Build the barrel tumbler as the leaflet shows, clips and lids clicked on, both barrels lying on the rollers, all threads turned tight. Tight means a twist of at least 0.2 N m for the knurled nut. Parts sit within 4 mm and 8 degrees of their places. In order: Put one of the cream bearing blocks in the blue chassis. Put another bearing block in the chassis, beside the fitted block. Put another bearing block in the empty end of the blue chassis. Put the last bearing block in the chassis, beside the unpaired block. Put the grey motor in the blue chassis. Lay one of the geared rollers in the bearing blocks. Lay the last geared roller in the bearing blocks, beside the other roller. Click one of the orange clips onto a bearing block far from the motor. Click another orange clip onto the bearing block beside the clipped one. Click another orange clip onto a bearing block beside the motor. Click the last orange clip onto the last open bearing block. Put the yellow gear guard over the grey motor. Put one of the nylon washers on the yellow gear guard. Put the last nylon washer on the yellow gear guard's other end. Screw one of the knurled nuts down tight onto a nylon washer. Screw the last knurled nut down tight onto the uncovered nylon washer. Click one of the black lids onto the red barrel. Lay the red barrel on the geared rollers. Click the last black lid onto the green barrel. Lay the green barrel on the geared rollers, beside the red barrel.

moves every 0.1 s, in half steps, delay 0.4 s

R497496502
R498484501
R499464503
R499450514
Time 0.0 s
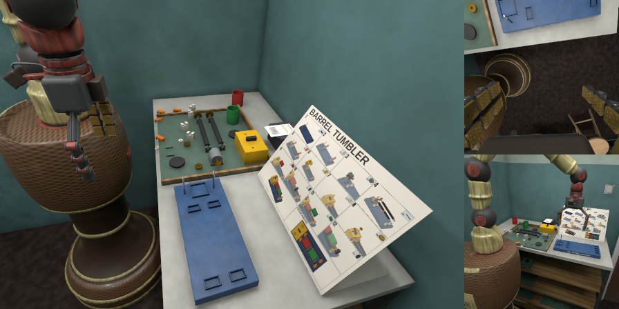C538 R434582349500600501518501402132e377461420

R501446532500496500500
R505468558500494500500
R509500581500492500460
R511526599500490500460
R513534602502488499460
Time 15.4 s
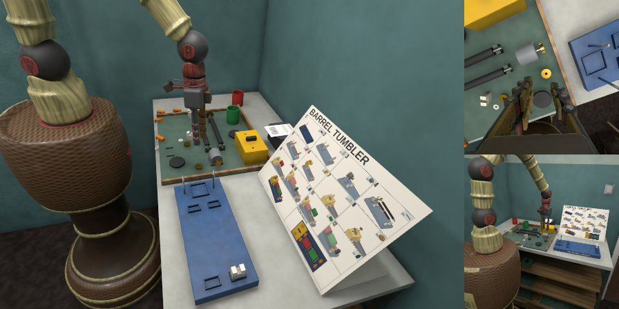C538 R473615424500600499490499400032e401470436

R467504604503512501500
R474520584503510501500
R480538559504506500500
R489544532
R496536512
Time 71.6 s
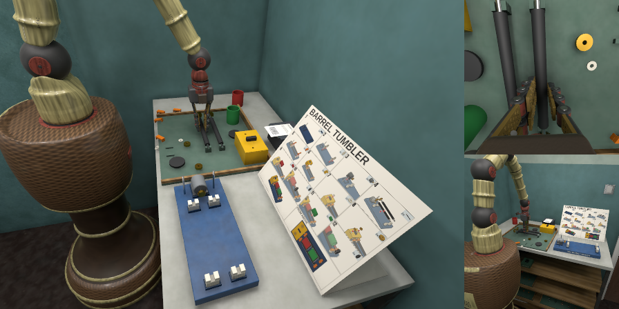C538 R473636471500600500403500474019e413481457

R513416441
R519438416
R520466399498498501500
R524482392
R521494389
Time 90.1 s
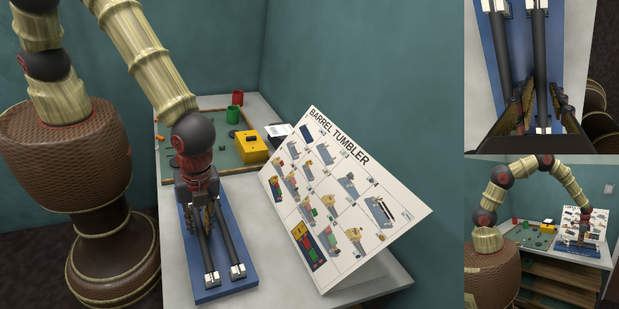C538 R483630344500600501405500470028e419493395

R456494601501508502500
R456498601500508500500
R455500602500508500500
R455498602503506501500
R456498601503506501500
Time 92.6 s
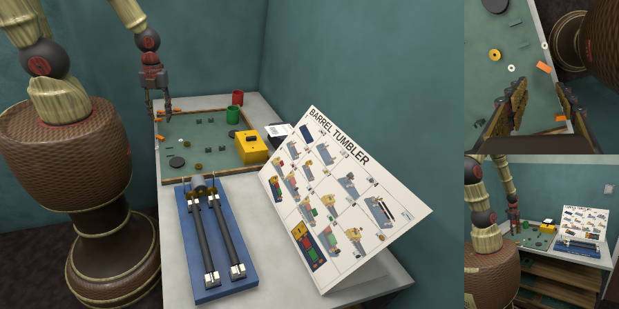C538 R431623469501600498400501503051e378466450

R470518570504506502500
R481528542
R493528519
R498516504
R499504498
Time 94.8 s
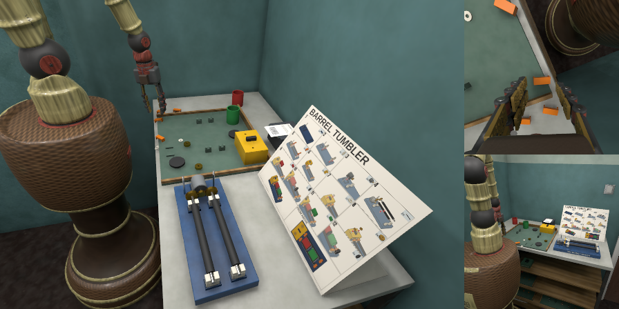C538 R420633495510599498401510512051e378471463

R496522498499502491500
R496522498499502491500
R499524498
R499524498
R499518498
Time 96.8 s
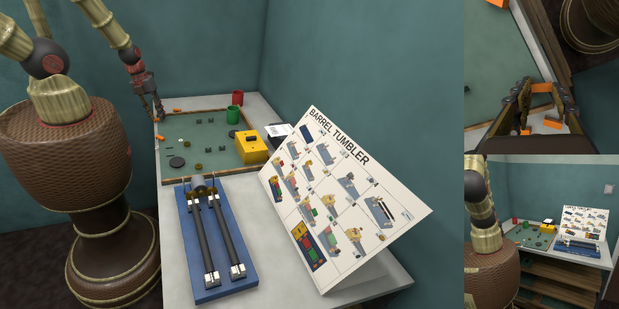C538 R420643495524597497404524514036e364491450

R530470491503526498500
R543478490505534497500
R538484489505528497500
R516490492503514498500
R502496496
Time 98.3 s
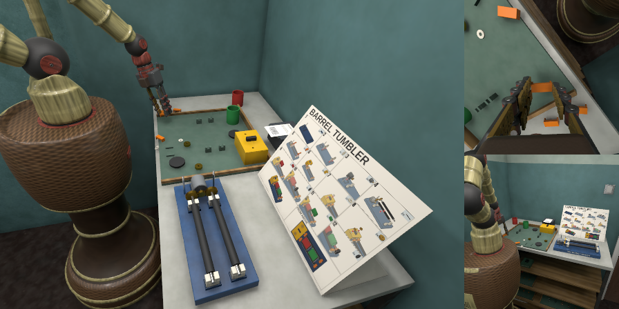C538 R428634493524597495410524536036e356497441

R547420439506512525500
R548434424504508521500
R546458409498500513500
R545480398496490505500
R541494391497486502500
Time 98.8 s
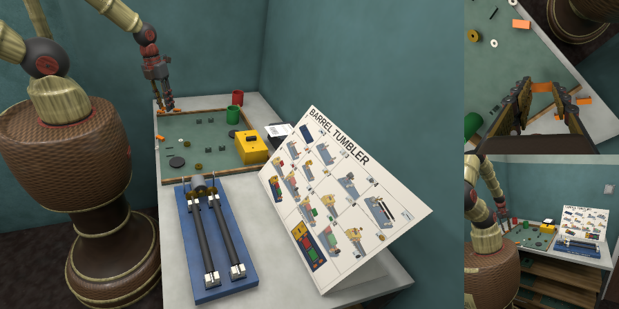C538 R435620486508600499411508545036e357489442

R543498390497486499500
R543500390496484498500
R543500390496484498500
R543498390496484498500
R543498390496484500500
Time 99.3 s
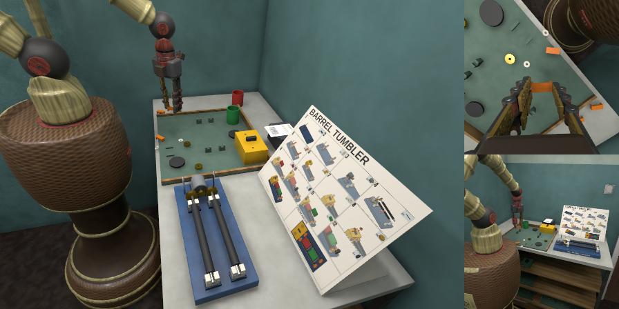C538 R447613461499600501408499540036e362487443

R541498391496484500500
R541500391497484499500
R541500391496484498500
R541500391496486498500
R542498392497486499500
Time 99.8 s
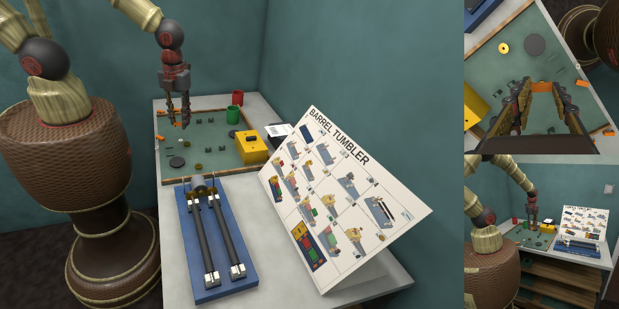C538 R459613433499600501404499527036e373487441

R544498391497484499500
R544500391496484500500
R542500392495484499500
R541498393496484498500
R541498393497484499500
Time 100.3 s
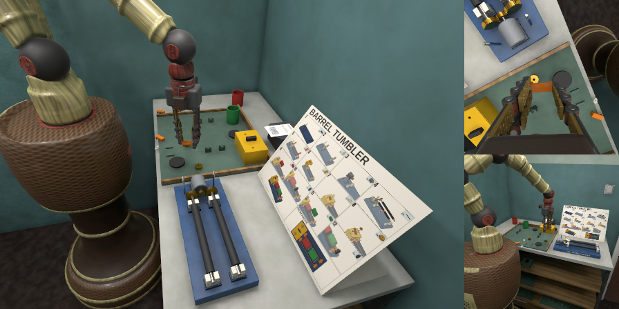C538 R470613406500600502401499514036e388490432

R542498392497484499500
R543500394497484499500
R544498396497486499500
R541498398497486499500
R542498395496484498500
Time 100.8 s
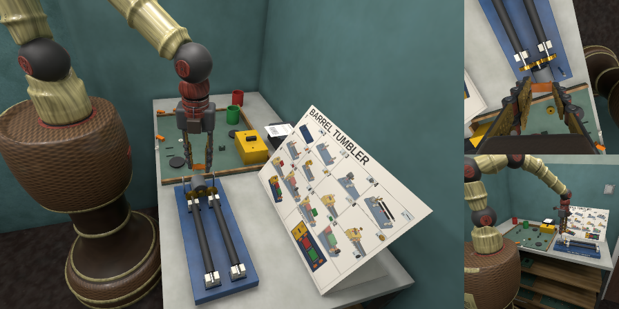C538 R482613377499600501400499499036e402495419

R542498395496484498500
R543498397497484499500
R543498397497484499500
R543502397497486499500
R540508401497486499500
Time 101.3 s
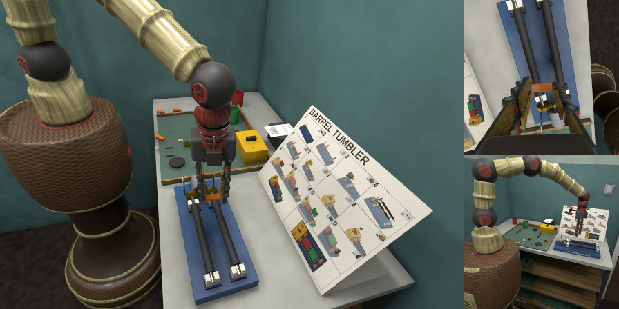C538 R494613349500600501401500486036e415505403

R531528423496488498500
R521546450498492497500
R509550476
R502538492497498499500
R499522503
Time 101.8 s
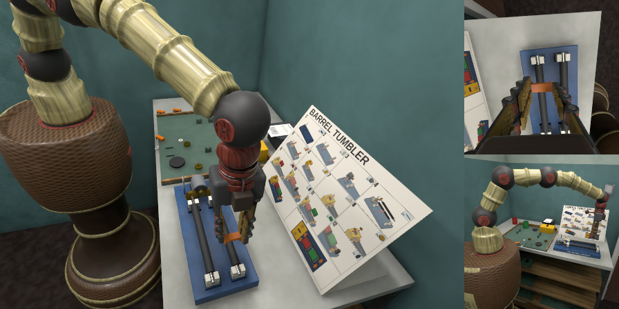C538 R505615322499600501404499472036e428521386

hold
Re502520496
hold
hold
R497496502
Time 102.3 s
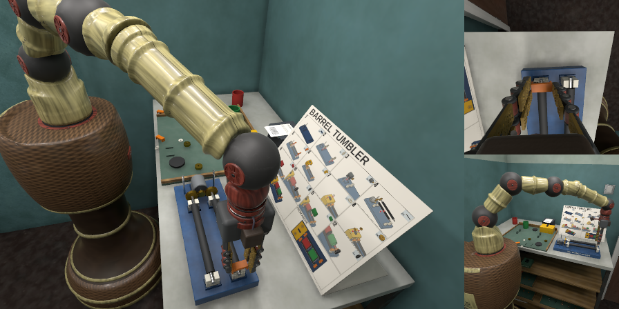C538 R507626317500600500405500470036e430527383

hold
R495494503
R494494506
hold
hold
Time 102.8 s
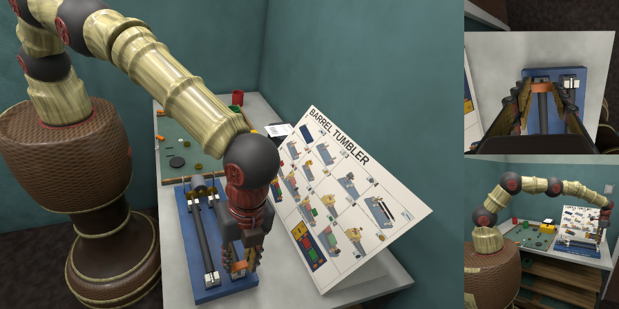C538 R507626317500600500405500470036e430528383

hold
R497504502
R498510504
R496514505
R498510504
R497508502
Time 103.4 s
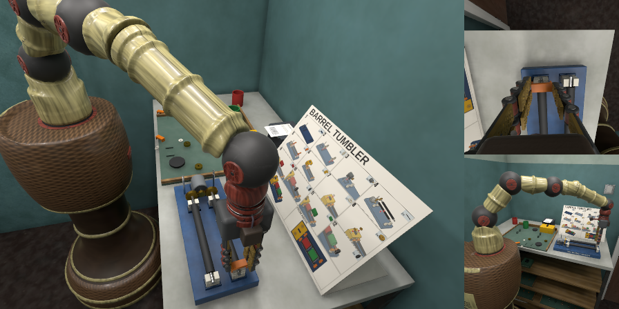C538 R507625318500600500405500470036e430527384

R497510502
hold
R497502502
hold
hold
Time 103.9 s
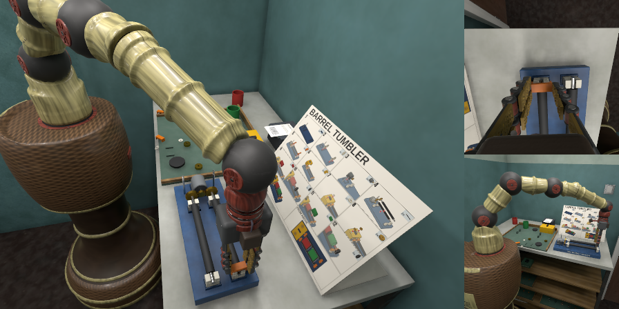C538 R507629318500600500405500470036e430529383

R495508503
R495516503
R493522504
R493528504
hold
hold
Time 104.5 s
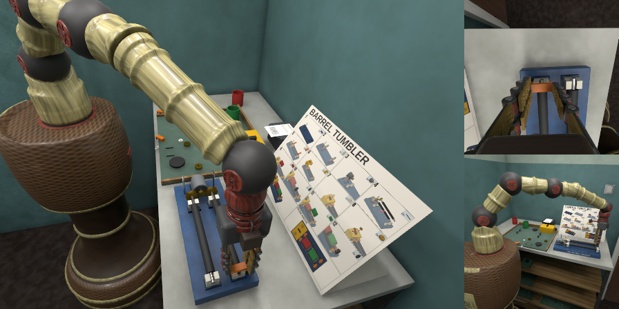C538 R507629318500600499405500470036e430529383

R493518504
R495510503
R495504503
R497496502
R497490502
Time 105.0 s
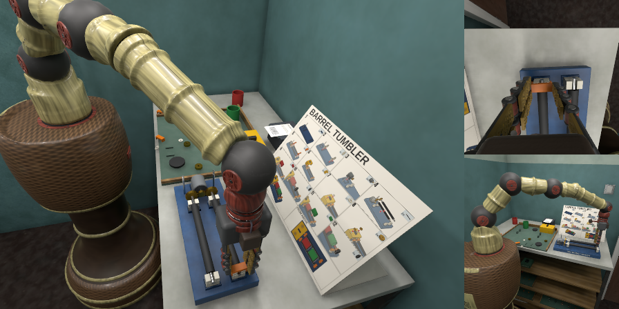C538 R507630318500600499405500470036e431530383

R497484502
hold
hold
R496492500
hold
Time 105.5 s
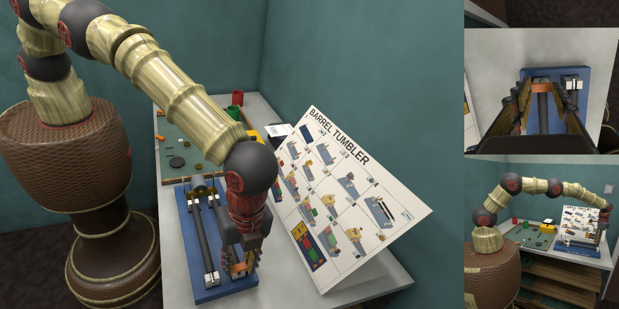C538 R507629318499600500405499470036e430529383

hold
R497500502
R497506502500500500510
R497506502500500500507
hold
hold
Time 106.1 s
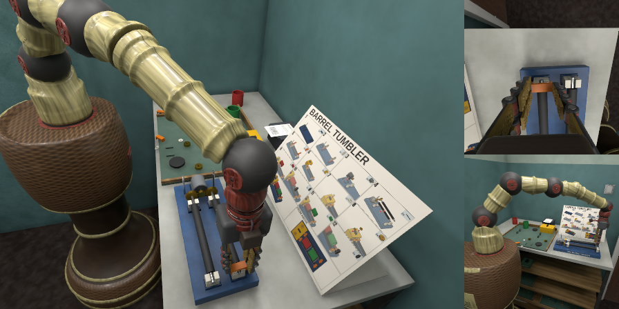C538 R507628318500600500405500470036e430528383

hold
hold
hold
hold
hold
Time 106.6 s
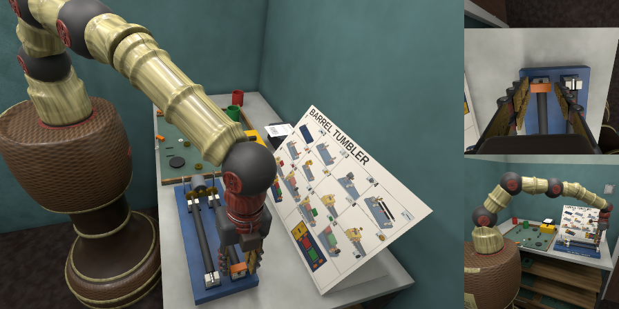C538 R507630318500600500405500470044e430529383

R497474502
R496450505
R493426519
R484426540500502500500
R476440568500504500500
R465464593500506500500
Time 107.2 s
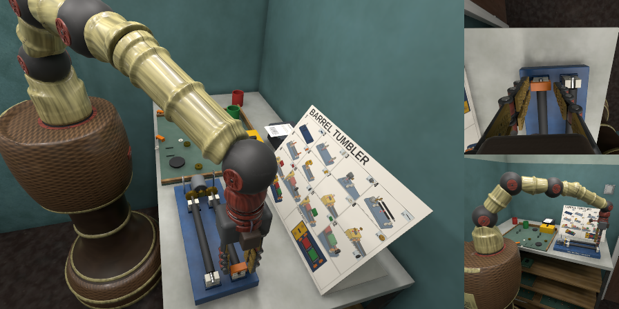C538 R507625318500600500405500470043e429526384

R460484608500506500500
R460494611501506502508
R460500611503506501500
R461502610503506501500
R460500608503506501500
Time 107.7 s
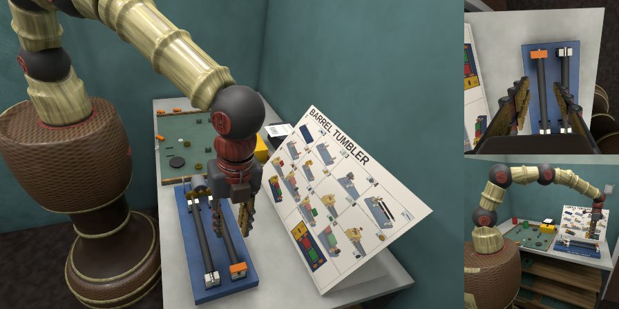C538 R501613337501600499404500473043e420508397

R460500611501506502500
R460500611501508502500
R460500611503508501500
R461500610503506501500
R461500610503506501500
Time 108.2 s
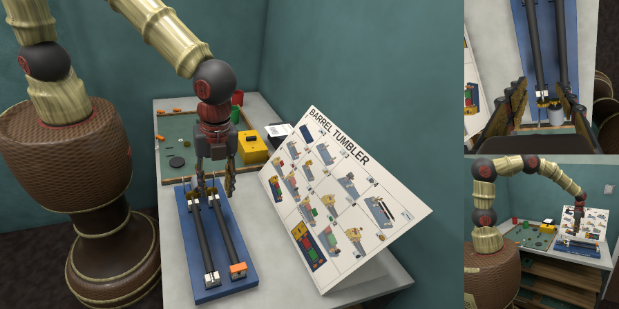C538 R491614365501600499402500479051e410497413

R461502610503506501500
R460500611503506501500
R460500611501508502500
R461500610501508502500
R461500610503506501500
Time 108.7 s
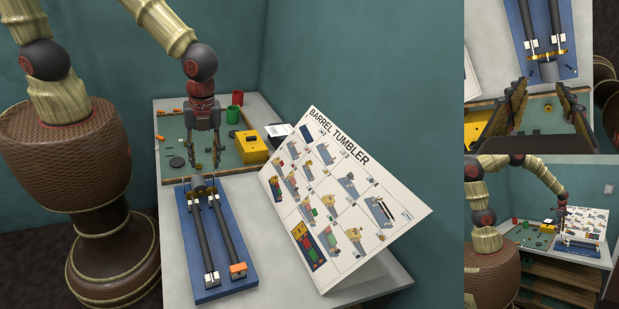C538 R481615394501600499401500485051e399489427

R461500610503506501500
R461500610503506501500
R461500610503506501500
R461500610503506501500
R461500610503508501500
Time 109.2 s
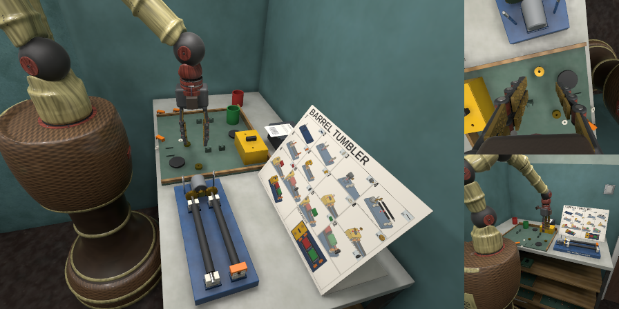C538 R471616423500600499400500491051e388485438

R463500609503508501500
R463500609504506500500
R461502610504506500500
R460502608503506501500
R462500607503506501500
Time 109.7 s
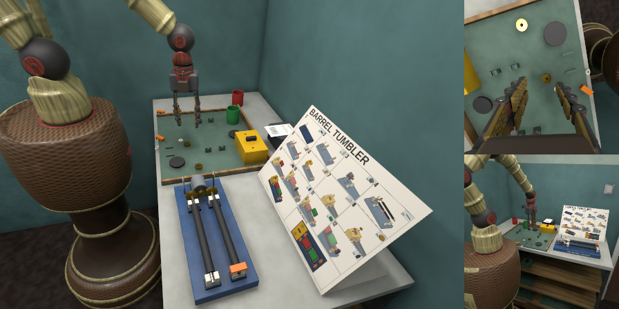C538 R462617449500600498400500497051e381483444

R463500609505508501500
R461500610505508501500
R461500610503506501500
R463500609503506501500
R463500609503506501500
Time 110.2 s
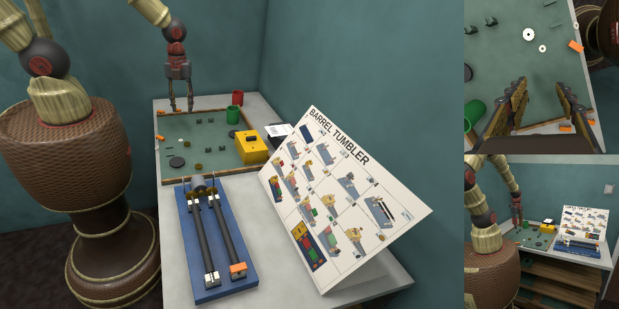C538 R451618480501600499400501503051e377482451

R462506607504508502500
R463516602505506501500
R473534579504504500500
R483550553503504501500
R491552527
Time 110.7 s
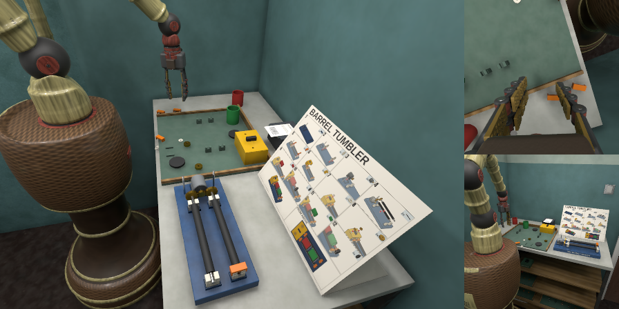C538 R441619509500600498400501510051e379483460

R496540512
R498520501
R499506498
hold
hold
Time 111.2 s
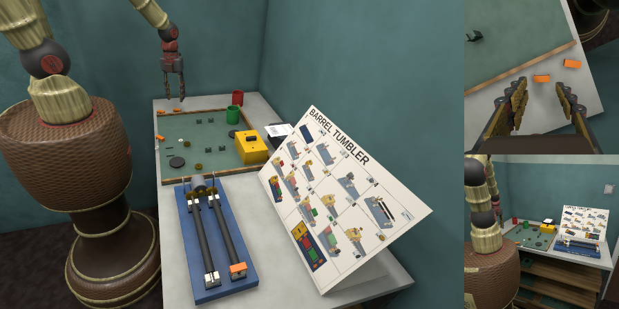C538 R437631522500600499401500512051e384488469

Re472546473
hold
R501496495
hold
R500498496
hold
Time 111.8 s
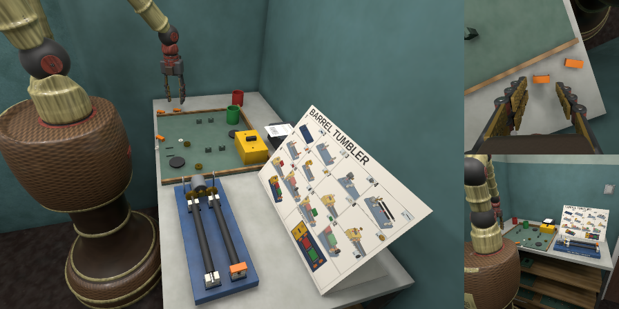C538 R437632522500600499401500512051e385489470

hold
R499512498
R496528498
R496542498
R497544499
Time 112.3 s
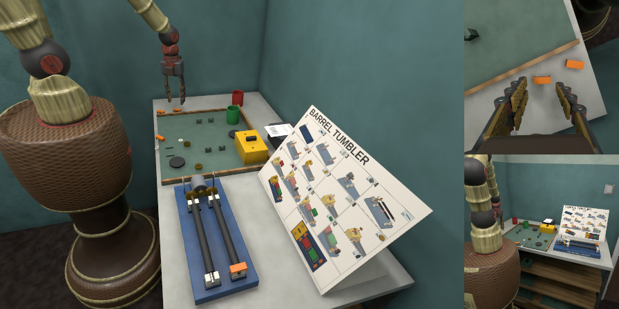C538 R438632521500600500401500512051e385489470

R498538497
R497526495
hold
R498500497
hold
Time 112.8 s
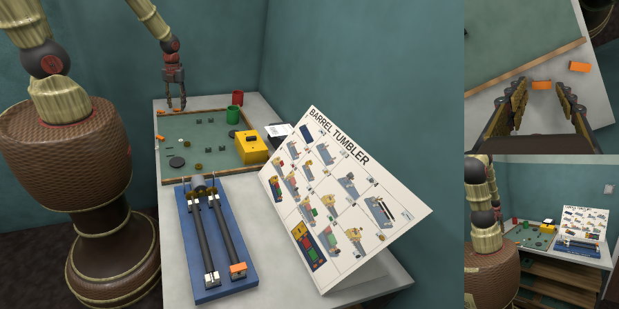C538 R437643521500600499401500512051e389494474

R499498498502500499475
hold
hold
hold
hold
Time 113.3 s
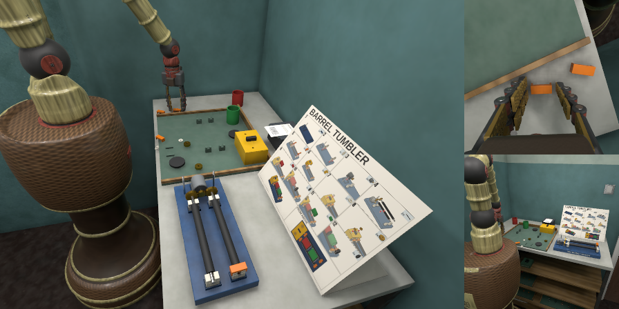C538 R437644521500600500401500512051e389494474

hold
hold
hold
hold
hold
